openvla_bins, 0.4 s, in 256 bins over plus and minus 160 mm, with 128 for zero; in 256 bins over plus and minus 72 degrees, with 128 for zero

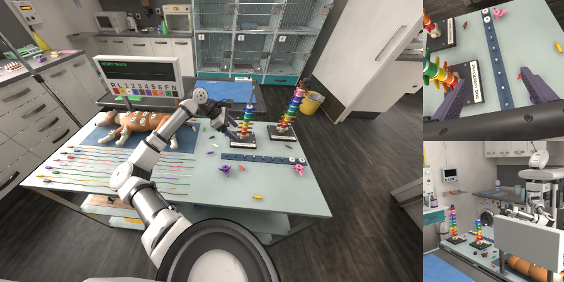R 105 -43 632, 71 55 44, -13 71 -69, 83. Base. Camera 607, 0 -69 -72

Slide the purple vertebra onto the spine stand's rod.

114 156 137 129 158 160 191 128 128 128
